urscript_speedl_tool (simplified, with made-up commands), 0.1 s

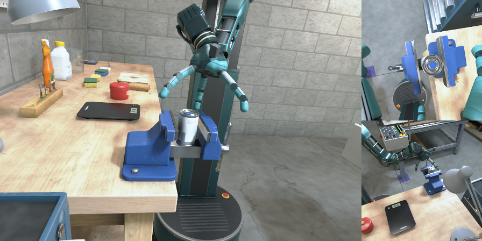R 68 178 563, -8 93 -37, -86 12 50, 148, tips 0 -108 135, 93 54 138, -94 54 138. Camera 1212, 4 36 93, 99 -11 0

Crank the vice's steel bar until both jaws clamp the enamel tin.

speedl(in_tool([-0.149, -0.123, -0.056, -0.60, 0.11, -0.21]), a=5)
rq_move(0)
set_thumb([0.000, 0.000, 0.000])
set_index([0.000, 0.000, 0.000])
set_middle([0.000, 0.000, 0.000])
